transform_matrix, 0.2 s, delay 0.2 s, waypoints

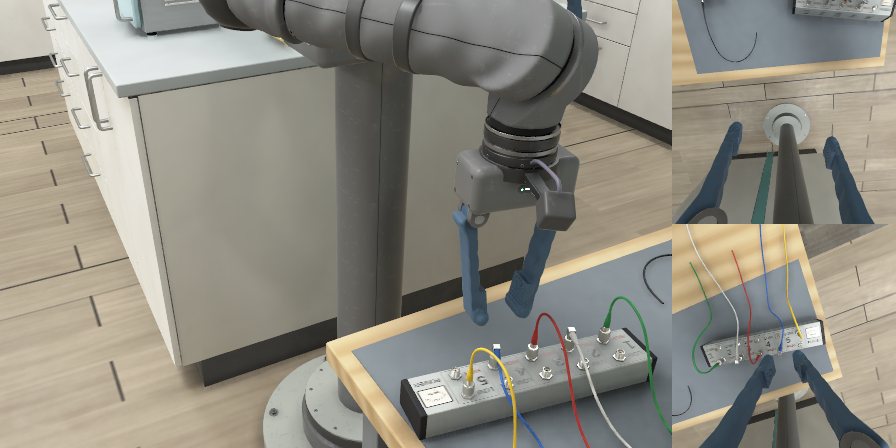R 686 -232 128, 1 0 -100, -19 -98 0, 28. L 416 2 262, 0 0 -100, -24 -97 0, 124. Camera 1103 -607 546, -77 37 -52, 43 90 -1
right matrix: 0.982 -0.190 0.008 0.686 -0.190 -0.982 -0.002 -0.232 0.008 0.000 -1.000 0.128; gripper: 0.028
left matrix: 0.971 -0.239 -0.001 0.416 -0.239 -0.971 -0.002 0.002 0.000 0.002 -1.000 0.262; gripper: 0.124

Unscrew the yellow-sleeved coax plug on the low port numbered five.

right matrix: 0.987 -0.158 0.006 0.703 -0.158 -0.987 -0.001 -0.270 0.006 0.000 -1.000 0.109
left matrix: 0.971 -0.239 0.000 0.416 -0.239 -0.971 -0.001 0.002 0.000 0.001 -1.000 0.262
